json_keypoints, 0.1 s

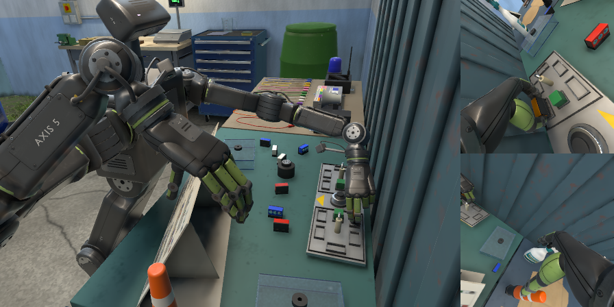R 382 -382 376, 0 0 -100, 100 0 0, 96, tips 15 -12 123, 21 106 124, 4 106 125, -13 107 122, -28 104 102. L 636 58 56, 19 -1 -98, 2 100 -1, 39, tips 15 -20 124, 24 -74 125, 6 -74 125, -10 -43 56, -22 -42 51. Base. Camera 548 -734 660, -29 83 -48, 95 31 -5
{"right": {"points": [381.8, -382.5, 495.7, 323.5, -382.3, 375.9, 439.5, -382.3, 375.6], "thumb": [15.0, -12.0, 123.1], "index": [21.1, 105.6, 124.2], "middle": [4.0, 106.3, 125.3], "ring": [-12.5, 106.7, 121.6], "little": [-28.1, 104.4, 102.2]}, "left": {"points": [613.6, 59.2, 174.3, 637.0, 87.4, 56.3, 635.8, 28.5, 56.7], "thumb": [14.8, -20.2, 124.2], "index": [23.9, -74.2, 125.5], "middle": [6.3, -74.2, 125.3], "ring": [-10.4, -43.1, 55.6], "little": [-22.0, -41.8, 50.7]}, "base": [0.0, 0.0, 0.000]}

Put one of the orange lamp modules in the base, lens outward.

{"right": {"points": [381.7, -382.4, 495.8, 323.3, -382.1, 376.0, 439.3, -382.1, 375.7]}, "left": {"points": [614.1, 60.2, 169.0, 637.4, 81.2, 51.1, 636.5, 36.9, 51.4], "thumb": [16.2, -41.9, 119.3], "index": [22.8, -62.9, 123.4], "middle": [5.5, -62.8, 122.2], "ring": [-10.6, -43.4, 55.4], "little": [-21.6, -41.7, 50.7]}}
